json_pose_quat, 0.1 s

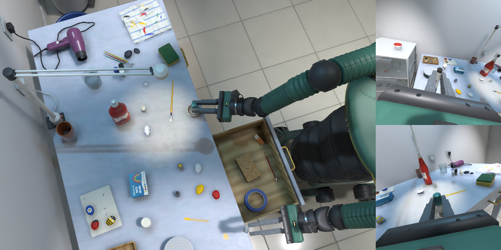R 720 -161 168, 93 -19 -31, -20 -98 0, 20. L 585 320 336, 93 4 -36, 5 -100 0, 14. Base. Camera 795 348 1573, -3 -30 -95, -100 8 0
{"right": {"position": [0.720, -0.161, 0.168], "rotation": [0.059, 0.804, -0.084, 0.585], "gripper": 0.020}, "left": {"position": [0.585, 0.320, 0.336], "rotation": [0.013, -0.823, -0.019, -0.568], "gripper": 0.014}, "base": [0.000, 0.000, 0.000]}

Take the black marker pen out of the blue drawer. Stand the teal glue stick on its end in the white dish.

{"right": {"position": [0.720, -0.162, 0.168], "rotation": [0.059, 0.803, -0.084, 0.587], "gripper": 0.014}, "left": {"gripper": 0.010}}
